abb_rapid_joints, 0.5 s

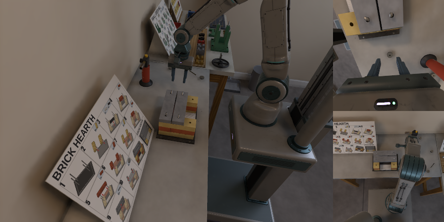R joints 17 16 2 123 -1 42 -101, 447 -102 109, 0 0 -100, 100 -4 0, 45. Torso joints 513. Base. Camera 397 753 683, 8 -73 -68, -98 -17 6
MoveAbsJ [16.7,15.8,2.3,122.5,-1.2,41.9,-101.4], vmax, fine, tool0;
g_MoveTo 44.8;
Set_torso [513.4];
Set_base [0.0,0.0,0.0];

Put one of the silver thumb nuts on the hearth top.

MoveAbsJ [18.6,23.9,2.2,123.7,-2.0,32.5,-105.4], vmax, fine, tool0;
g_MoveTo 43.3;
